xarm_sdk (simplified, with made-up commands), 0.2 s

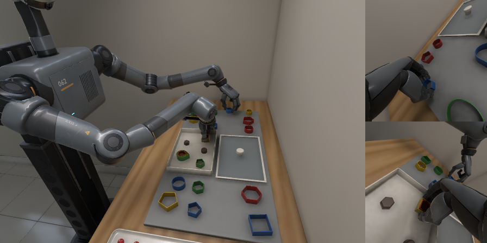R 553 176 40, 0 -1 -100, -2 100 -1, 34, tips 16 20 124, 26 71 125, 6 71 124, -14 43 56. L 652 431 47, 0 0 -100, -92 39 0, 26, tips 17 -24 123, 25 -67 125, 6 -66 125, -13 -41 62. Base. Camera 671 -593 606, -23 82 -53, 97 22 -9
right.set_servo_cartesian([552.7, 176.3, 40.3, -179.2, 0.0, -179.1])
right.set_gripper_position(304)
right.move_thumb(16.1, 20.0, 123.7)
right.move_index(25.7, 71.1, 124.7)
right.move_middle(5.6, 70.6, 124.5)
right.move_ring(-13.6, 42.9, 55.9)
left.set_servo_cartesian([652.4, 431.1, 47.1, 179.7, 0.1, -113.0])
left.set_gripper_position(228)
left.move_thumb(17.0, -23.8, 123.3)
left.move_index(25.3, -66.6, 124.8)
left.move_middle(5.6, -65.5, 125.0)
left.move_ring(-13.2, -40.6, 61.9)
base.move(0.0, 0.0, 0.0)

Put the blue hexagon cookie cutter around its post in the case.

right.set_servo_cartesian([551.8, 177.0, 38.9, -179.2, 0.0, -179.0])
right.set_gripper_position(334)
right.move_thumb(16.1, 18.6, 123.7)
right.move_index(25.7, 73.6, 124.7)
right.move_middle(5.6, 74.0, 124.5)
right.move_ring(-13.5, 42.9, 55.9)
left.set_servo_cartesian([650.4, 427.9, 67.9, 179.7, 0.1, -113.5])
left.set_gripper_position(95)
left.move_thumb(17.9, -35.1, 120.8)
left.move_index(25.3, -60.8, 123.6)
left.move_middle(5.6, -58.6, 122.8)
left.move_ring(-13.2, -40.6, 60.2)
